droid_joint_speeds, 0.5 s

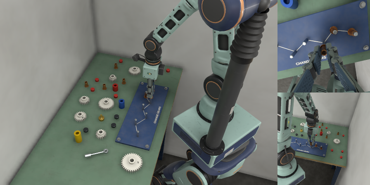R joints -3 8 19 140 -5 32 -11, 309 109 84, 1 0 -100, 61 -79 0, 14. Torso joints 363. Camera -399 715 992, 57 -43 -70, -59 -81 2

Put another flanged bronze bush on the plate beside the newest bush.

[-0.06, 0.18, -0.06, 0.03, -0.14, -0.20, 0.13, 1.00, 0.000]
